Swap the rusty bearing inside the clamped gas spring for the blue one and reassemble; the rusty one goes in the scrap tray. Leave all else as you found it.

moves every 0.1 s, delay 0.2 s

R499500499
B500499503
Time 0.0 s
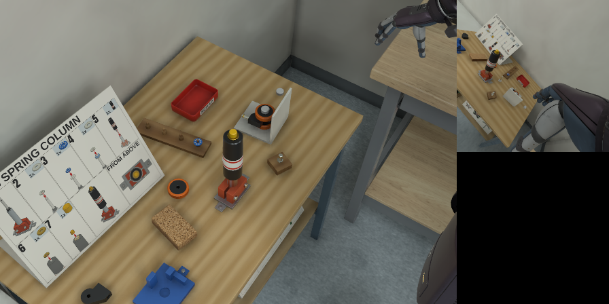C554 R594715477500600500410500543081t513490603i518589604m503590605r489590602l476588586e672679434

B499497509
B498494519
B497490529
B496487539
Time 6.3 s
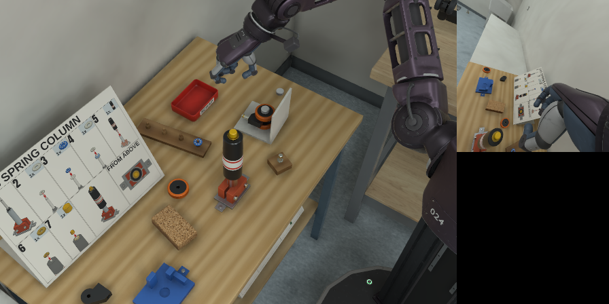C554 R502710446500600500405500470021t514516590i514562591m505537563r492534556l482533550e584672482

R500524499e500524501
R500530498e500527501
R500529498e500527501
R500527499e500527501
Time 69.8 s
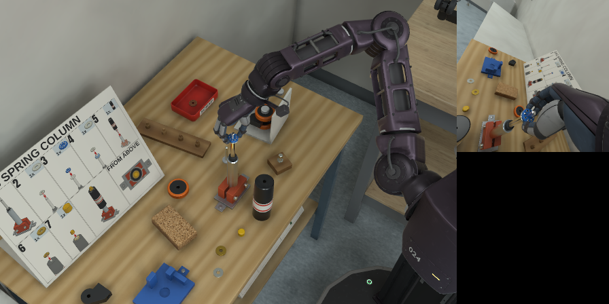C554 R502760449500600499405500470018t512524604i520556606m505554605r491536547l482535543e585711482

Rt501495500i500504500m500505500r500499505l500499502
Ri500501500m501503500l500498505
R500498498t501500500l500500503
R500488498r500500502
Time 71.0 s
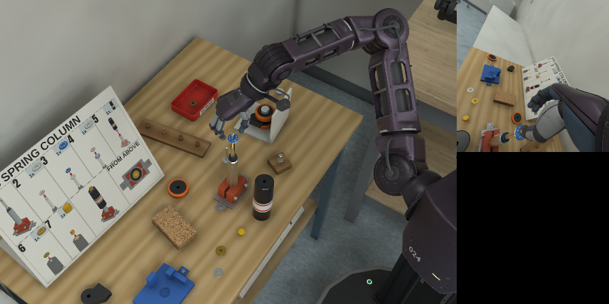C554 R501749444500600500404500470032t513517604i520562606m506562605r491534555l482533549e582706479

R492546456
R493549456
R494549457
R495549457
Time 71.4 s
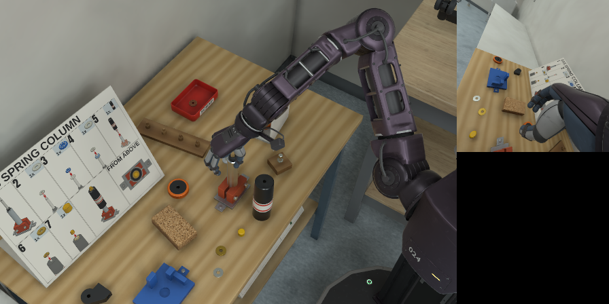C554 R498762425500600500404500470032t513517604i520562606m506562605r491534556l482533549e571701471

R494549457
R494549458
R493549458500500501500
R493549461
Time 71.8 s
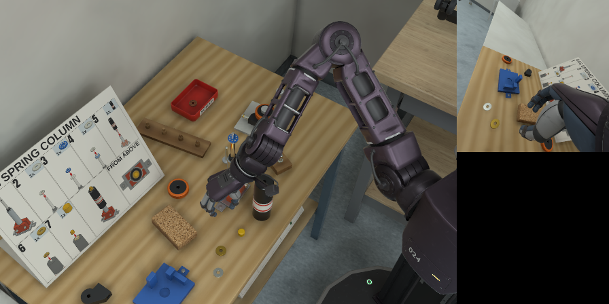C554 R495781409500600500405500470032t513517604i520562606m506562605r491534556l482533549e553704464

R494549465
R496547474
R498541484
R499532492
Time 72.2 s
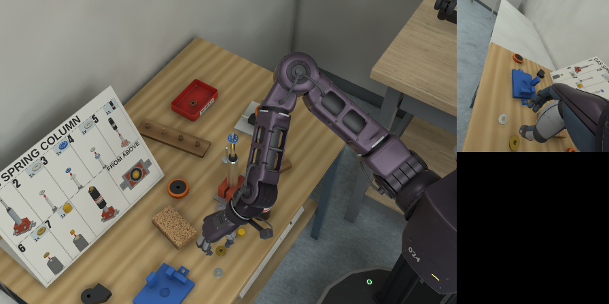C554 R493799394500600501405501470032t513517604i520562606m506562605r491534556l482533549e533718455

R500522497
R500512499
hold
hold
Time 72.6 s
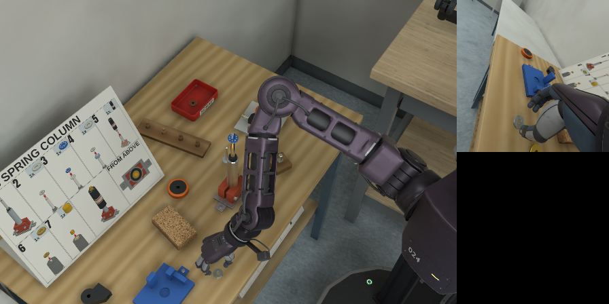C554 R492813390500600500405500470032t513517604i520562606m506562605r491534556l482533549e526726449

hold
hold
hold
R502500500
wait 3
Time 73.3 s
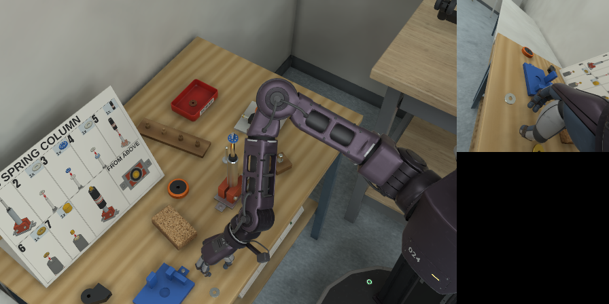C554 R492814390500600500405500470032t513517604i520562606m506562605r491534556l482533549e526727449

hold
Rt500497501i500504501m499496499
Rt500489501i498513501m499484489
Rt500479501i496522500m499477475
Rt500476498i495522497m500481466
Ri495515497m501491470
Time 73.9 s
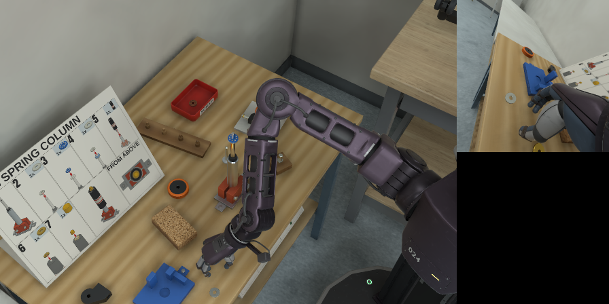C554 R492814390500600500405500470035t513514605i519566607m505556602r491534556l482533549e526728449

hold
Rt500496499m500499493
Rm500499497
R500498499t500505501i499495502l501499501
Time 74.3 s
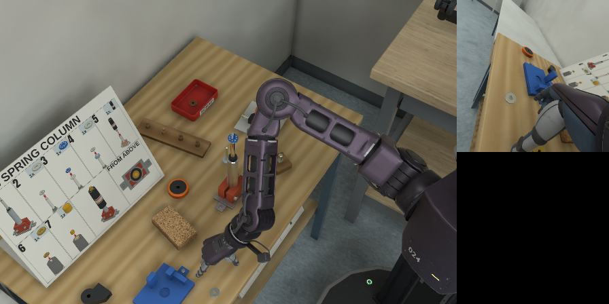C554 R492814390500600500405500470059t512491604i514588604m505537565r491534556l482533549e526728449

R500492496500498500500t500511498i499489497
R500487492500496500500t500514494
R499486484500495500500t500513488i500487487
R498490478500494500500t501511488i501489488
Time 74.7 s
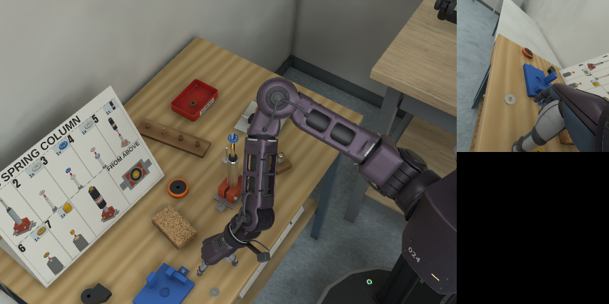C554 R492813390500600500405500469052t513495604i512583605m505536562r491534556l482533550e526727449

R497496474500494500500t501511492i501490491
R497502475500494500500t500504498i500501500
R498506481500495500500t500504499i501496499m500500499r500500499l500500499
R499508488500496500500t500501499i500499499m500501500l500501500
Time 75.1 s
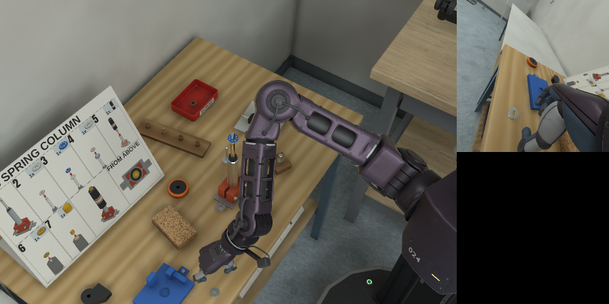C554 R491809381500600500408500462027t514512591i513567591m505536562r492534556l482533550e525723443

R501505494t500504499i501494498m500500499l500500499
R501502498i500497500m500500501r500500501l500500501
Rt500501500i500497500m500499500r500501500l500499500
Rt500501500m500500501r500500501l500500501
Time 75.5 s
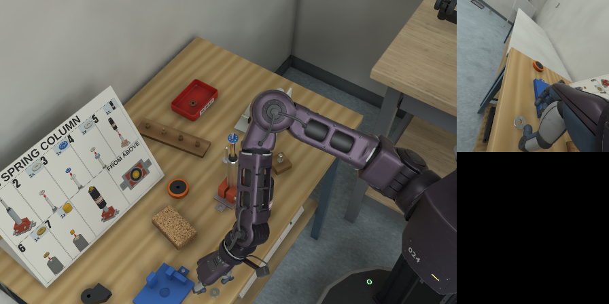C554 R491812377500600500409500457024t514514590i513565591m505537562r492534555l482533550e522724438

Ri500497500m500500499r500500499l500500499
Ri500500501m500501500r500499500l500501500
Rt500502500i500497500m500500499r500500499
Rt500499500i500501500m500500501r500500501
Rt500499500
Rt500499500
hold
R501501499t500501500
